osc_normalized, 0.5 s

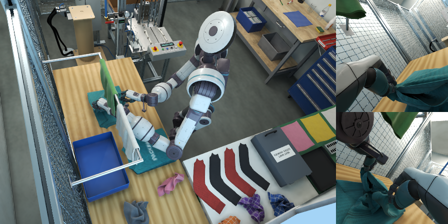R 553 163 124, 53 -10 -85, 83 -15 53, 0, tips 23 52 152, 31 71 155, 6 66 153. L 717 289 124, 55 -13 -83, -80 20 -56, 0, tips 18 -48 154, 30 -63 155, 5 -64 154. Base. Camera 282 1227 1669, -4 -57 -82, -96 -20 19

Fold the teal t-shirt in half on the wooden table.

[-0.156, 0.217, -0.244, 0.012, 0.053, 0.024, 1.00, 0.000, 0.000, 0.000, 0.000, 0.000, 0.000, 0.000, 0.000, 0.000, -0.160, 0.226, -0.239, 0.006, 0.052, 0.010, 1.00, 0.000, 0.000, 0.000, 0.000, 0.000, 0.000, 0.000, 0.000, 0.000, 0.000, 0.000, 0.000]
